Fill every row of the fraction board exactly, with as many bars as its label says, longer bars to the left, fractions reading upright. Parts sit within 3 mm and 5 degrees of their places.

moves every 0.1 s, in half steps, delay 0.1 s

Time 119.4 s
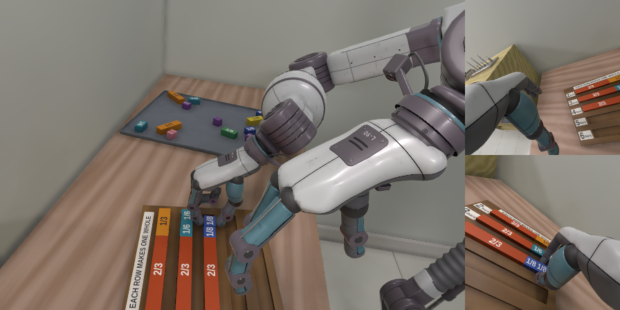C531 R504626393496600499400496494011t521535653i523579655m509554583e568578507 L526570320499600500595500532119t522514652i530370654m506370654e622550242

Rt501496500i500502500
hold
hold
R500486500t500498500
R499472503
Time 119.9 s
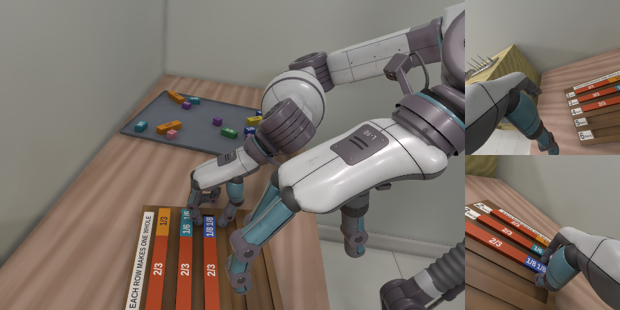C531 R504626393496600499400496494016t522532653i523581655m509554583e568578507 L526570320499600500595500532119t522514652i530370654m506370654e622550242

R494454514500496500500t499500500i499502500m500500503
R489448531500492500500i499503500m500500506
R482456552500484500500t499500500i499504500m499500507e509456558
R476474571500480500500t500499500m499500506e522452574
R468488591500474500500m500500503e537448589
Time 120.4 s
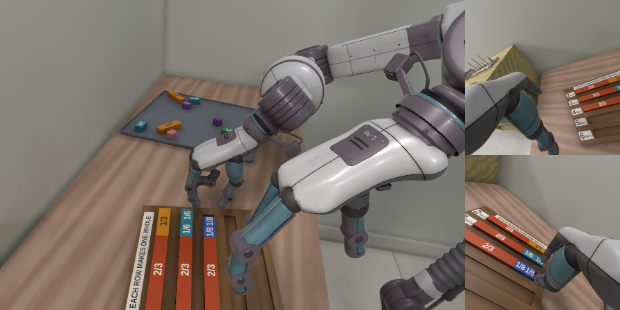C531 R501616401495600499401495486018t521531653i522585655m509554589e569570517 L526570320499600500595500532119t522514652i530370654m506370654e622550242

R464494601499470498500m500500503e548448590
R463500609499468498500e552448588
R462500607499470498500e552448579
R463502609499470498500e547448570
R461498608499468498500e544448560
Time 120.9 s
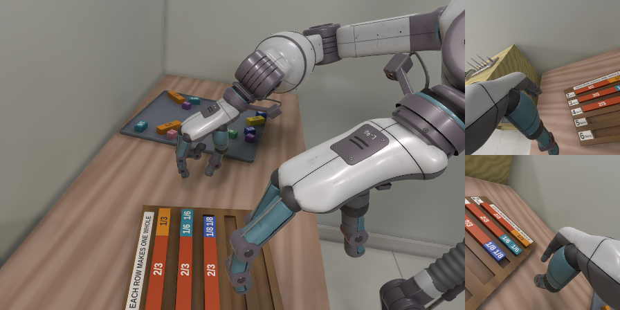C531 R492615425497600499408496462019t521530653i522586655m509554593e581557537 L527570320499600500595500532119t522514652i530370654m506370654e622550242

R462502607499468498500e540454552
R462500607499470498500e534460541
R464502606499470498500e528466533
R462500607502468499500
R462500605502468499500
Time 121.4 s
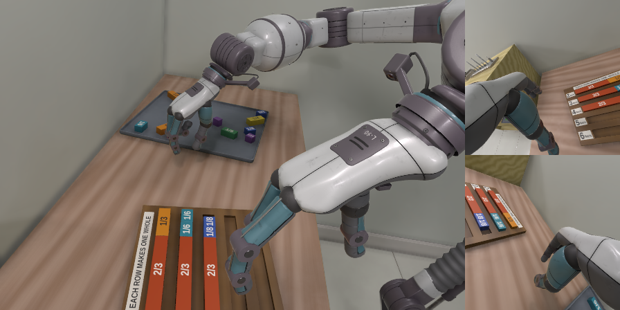C531 R483615452498600498421497439019t521530653i522586655m509554593e589548546 L526570320499600500595500532119t522514652i530370654m506370654e622550242

R462502605502468499500
R463508604501470497500
R465518603503470496500
R467524593504472498500
R470528583502474499500e480510483
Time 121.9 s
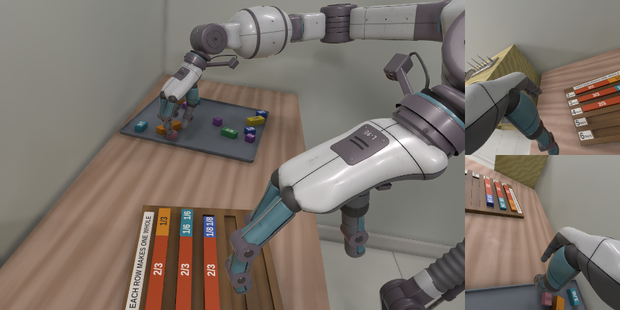C531 R474617478500600499440499420019t521530653i522586655m509554593e588548546 L526570320499600500595501532119t522514652i530370654m506370654e622550242

R478528563502480499500
R484522544502486499500
R493516522
R496506509503498501500
R500500500
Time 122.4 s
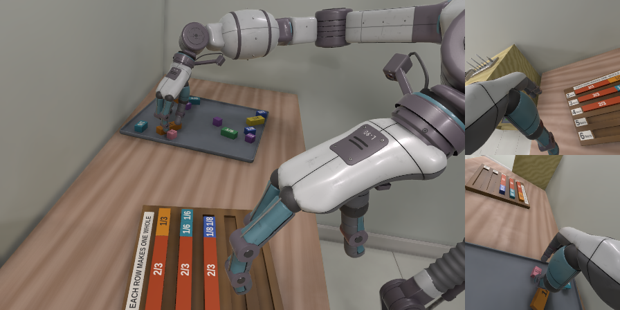C531 R469623490501600499450500413019t521530653i522586655m509554593e585550543 L526570320499600500595500532119t522514652i530370654m506370654e622550242

hold
hold
R500510500
R502520499
R502526499500502500500
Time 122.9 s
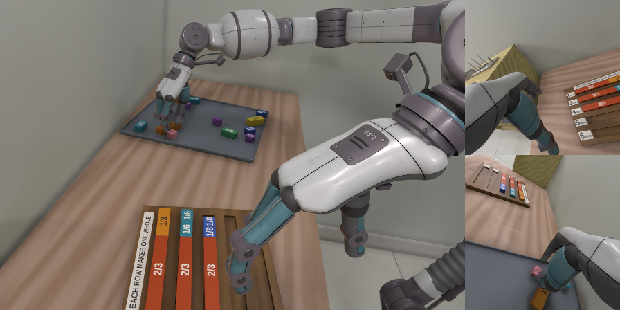C531 R469623490500600500450500413019t521530653i522586655m509554593e585551543 L526570320499600500595500532119t522514652i530370654m506370654e622550242

R500522500t500501500i500497500
R500518500t500505500i501494500
R500512500i501494500
R500508500t500504500
Rt500500501
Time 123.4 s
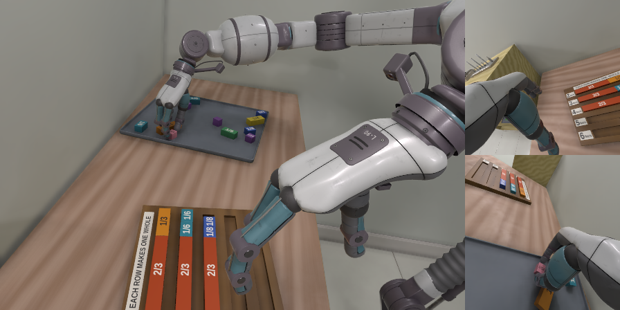C531 R470628490500600500450500414012t522534653i523580655m509554593e586552543 L526570320499600500595500532119t522514652i530370654m506370654e622550242

Rt500504499i501494498m500500499
Rt500501500i500499500m500500501
Rt500502500i500499500
Rt501508499i501494499m500500498
Rt501513497i502487497m500499496
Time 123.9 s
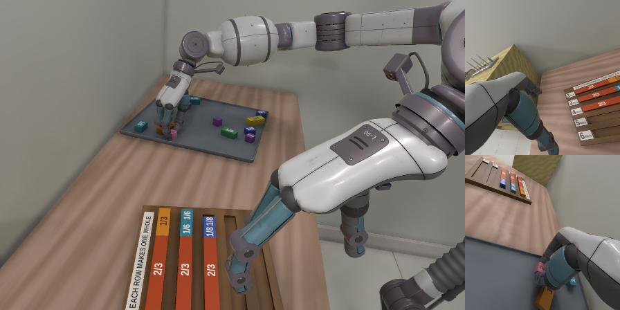C531 R470628490500600500450500414010t522536653i524579655m509554593e586552543 L526570320499600500595500532119t522514652i530370654m506370654e622550242

R500492500t500509497i501491497
R500480500t500507498i500493498m500500496
R503464492500502500500t500505499i500495499m500500496
R509450478500506500500t501504499i501496499m500500496
R516446456500514500500m500500496
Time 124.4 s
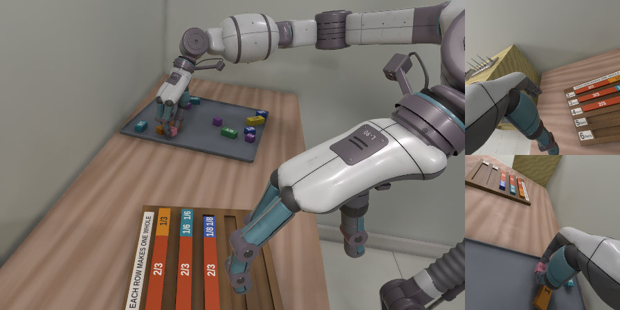C531 R470624489500600500449500414009t521537653i523578655m509554587e586550544 L526570320499600500595500532119t522514652i530370654m506370654e622550242

R525452438500520500500t501503499i501497499m500501498e515470521
R533468416500526500500i500498500m500501500e514474520
R538484402498530501500t500504499i500496499m500501502e514484513
R541496391496534502500t500506499i500494498m500500501e508496507
R541498391495536503500t500505500i500494499m500500499
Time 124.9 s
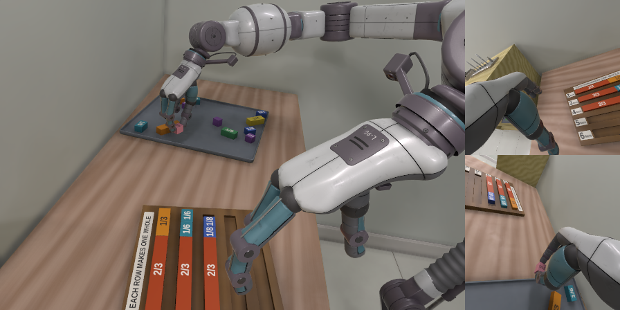C531 R477615471500600500433500426009t521537653i524578655m509555585e590545548 L526570320499600500595500532119t522514652i530370654m506370654e622550242

R543502391496536505500i501495499
R543500391496536505500m500500498
R542502389496534505500t501504499i501496499
R542502389495536507500t501503499i500497499m500500501
R543502391496536509500i500498499m500500502
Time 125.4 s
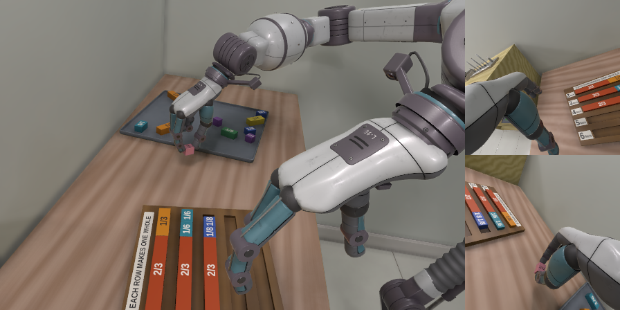C531 R488615443496600497414495450009t521536654i524578655m509555583e587552544 L526570320499600500595500532119t522514652i530370654m506370654e622551242

R543500391496536509500t501502499m500500503e467554452
R543500391497536511500i500498500m500500503e460558440
R542500389497536511500m500500503e456566426
R542506393497534511500t500504499i500495499e457572416
R539516404498530510500m500500499
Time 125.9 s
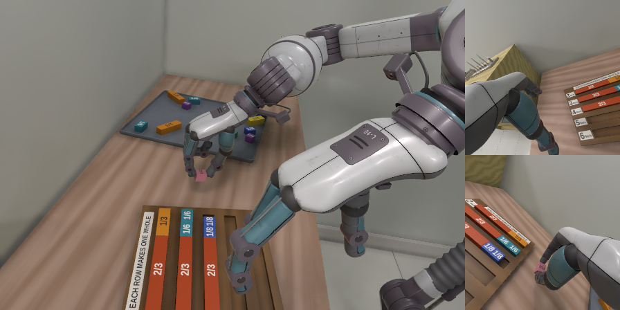C531 R498615416486599496403486479010t522536653i523578655m509554587e577567528 L526570320499600500595500532119t522514652i530370654m506370654e622551242

R530522422500524509500t500503500i501497499m500500499
R522524442502518508500t500502500
R514520466501512506500i500498500m500500501
R508512485m500500502
Ri500498500
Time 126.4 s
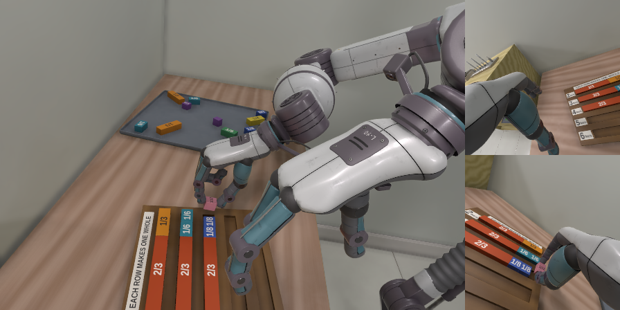C531 R504619400479598498402479496010t521536653i523578655m509554587e574579515 L526570320499600500595500532119t522514652i530370654m506370654e622550242

Rt500502500m500500502
Ri500499499
R498502501m500500502
R498510501
R497518504
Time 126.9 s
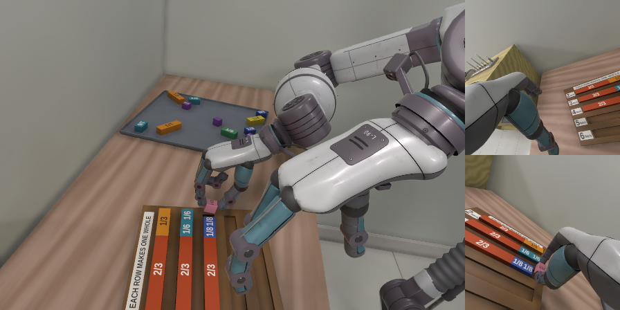C531 R504620400479598498402479495010t521536654i523579655m509554590e574579515 L526570320499600500595500532119t522514652i530370654m506370654e622550242

R499522503498500501500
R500516500e503502501
R502510495e498500496
R501504493m500500501
R499506494t500501499
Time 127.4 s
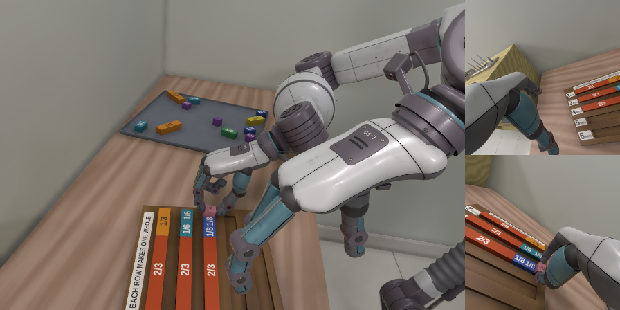C531 R504624400479598497402479496010t521536654i523579655m509554591e574580514 L526570320499600500595500532119t522514652i530370654m506370654e622550242

R499508498
R502508499
R503504501t500503500i500496500m500500499
R503502501502500499500t501507499i501493499m500500497
R501502502502500495500t501508498i501492498m500500496
